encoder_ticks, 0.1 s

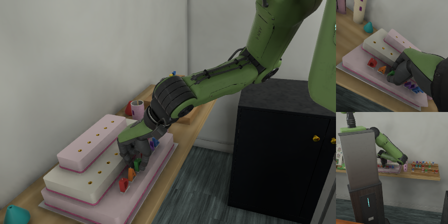R joints -31 40 133 -77 67, 315 -330 71, 0 1 -100, 79 -61 0, 5, tips 15 32 124, 16 60 125, 7 44 65, -10 42 57. Torso joints 769. Base. Camera 349 153 478, -22 -85 -48, -96 27 -4
1690,2504,3557,1171,2805,5,15,32,124,16,60,125,7,44,65,-10,42,57,769,0,0,2048

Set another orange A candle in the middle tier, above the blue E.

1690,2503,3557,1171,2804,9,15,30,124,15,65,125,7,43,70,-10,41,62,769,0,0,2048
